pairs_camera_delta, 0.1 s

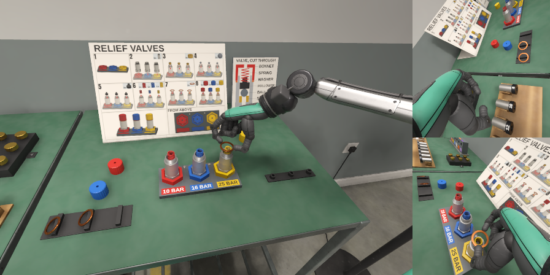R 52 25 507, -27 89 36, -83 -41 38, 19, tips 17 23 107, 17 69 108, 7 44 66, -10 41 59, -22 40 53. L -518 70 314, -5 78 63, -61 47 -63, 13, tips 17 -27 107, 17 -67 108, 6 -43 74, -10 -41 66, -22 -40 59. Base. Head -22 31. Camera 433, 6 -78 -63

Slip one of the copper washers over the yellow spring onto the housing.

R: position x=+1 y=+4 z=+3 rotation rx=+5.0 ry=+3.4 rz=-3.0 grip=-15 thumb thumb_x=+0 thumb_y=+5 thumb_z=-2 index index_x=+1 index_y=-5 index_z=-2 middle middle_x=+0 middle_y=+0 middle_z=+1 ring ring_x=+0 ring_y=+0 ring_z=+0 little little_x=+0 little_y=+0 little_z=+1 | L: position x=+0 y=+0 z=+0 index index_x=+0 index_y=+0 index_z=+0 middle middle_x=+0 middle_y=+0 middle_z=-1 ring ring_x=+0 ring_y=+0 ring_z=+0 little little_x=+0 little_y=+0 little_z=+0 | base forward=+0 left=+0 turn_left=+0.0 | head pan=+0.1 tilt=+0.0
